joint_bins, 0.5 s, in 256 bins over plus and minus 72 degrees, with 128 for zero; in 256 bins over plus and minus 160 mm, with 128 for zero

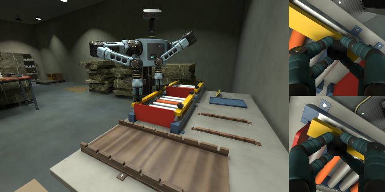R joints 34 89 -57 126 -104 72 75, 342 -353 124, 0 0 -100, -80 60 0, 9, tips 19 -12 129, 19 13 130, -19 12 130, -19 -13 130. L joints 105 -10 -118 117 -90 56 -89, 213 -64 123, 0 0 -100, -84 55 0, 9, tips 19 12 130, 19 -13 130, -19 -12 130, -19 12 130. Torso joints 879. Base. Camera 1033 -791 379, -78 55 -28, 58 81 -3

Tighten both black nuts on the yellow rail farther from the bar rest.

126 128 130 128 128 128 228 0 128 128 128 128 128 128 128 128 128 129 128 128 128 129 128 128 128 128 27 0 128 130 129 129 124 130 129 125 130 129 132 130 128 128 128 128
